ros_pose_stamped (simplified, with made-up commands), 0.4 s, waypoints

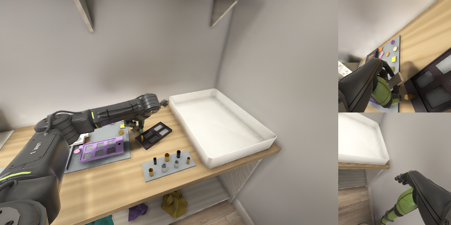R 379 -303 242, 0 0 -100, 100 0 0, 96, tips 15 -12 123, 21 106 124, 4 106 125, -13 107 122, -28 104 102. L 480 372 64, -21 8 -98, -37 -93 0, 13, tips 18 -27 106, 17 -66 108, 6 -44 67, -10 -41 60, -21 -40 54. Base. Camera 102 33 546, 73 31 -61, 39 -92 0
right_pose: {position: {x: 0.3789, y: -0.3033, z: 0.2419}, orientation: {x: 0.707, y: 0.707, z: 0.000, w: 0.001}}
right_gripper: {position: 0.0960}
right_thumb: {thumb_x: 0.0149, thumb_y: -0.0120, thumb_z: 0.1231}
right_index: {index_x: 0.0211, index_y: 0.1057, index_z: 0.1242}
right_middle: {middle_x: 0.0039, middle_y: 0.1063, middle_z: 0.1253}
right_ring: {ring_x: -0.0125, ring_y: 0.1067, ring_z: 0.1216}
right_little: {little_x: -0.0281, little_y: 0.1044, little_z: 0.1022}
left_pose: {position: {x: 0.4802, y: 0.3718, z: 0.0641}, orientation: {x: -0.976, y: 0.186, z: 0.109, w: 0.022}}
left_gripper: {position: 0.0131}
left_thumb: {thumb_x: 0.0175, thumb_y: -0.0266, thumb_z: 0.1063}
left_index: {index_x: 0.0173, index_y: -0.0657, index_z: 0.1080}
left_middle: {middle_x: 0.0064, middle_y: -0.0437, middle_z: 0.0673}
left_ring: {ring_x: -0.0096, ring_y: -0.0410, ring_z: 0.0598}
left_little: {little_x: -0.0211, little_y: -0.0404, little_z: 0.0542}
base: {forward: 0.0000, left: 0.0000, turn_left: 0.000}

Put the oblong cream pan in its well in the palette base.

right_pose: {position: {x: 0.3789, y: -0.3042, z: 0.2418}, orientation: {x: 0.707, y: 0.707, z: 0.001, w: 0.000}}
left_pose: {position: {x: 0.5024, y: 0.2985, z: 0.0435}, orientation: {x: -0.977, y: 0.184, z: 0.110, w: 0.020}}
left_gripper: {position: 0.0000}
left_thumb: {thumb_x: 0.0172, thumb_y: -0.0297, thumb_z: 0.1053}
left_index: {index_x: 0.0184, index_y: -0.0607, index_z: 0.1059}
left_middle: {middle_x: 0.0064, middle_y: -0.0440, middle_z: 0.0648}
left_ring: {ring_x: -0.0106, ring_y: -0.0420, ring_z: 0.0583}
left_little: {little_x: -0.0212, little_y: -0.0409, little_z: 0.0527}
base: {forward: -0.0001, left: 0.0000, turn_left: 0.000}
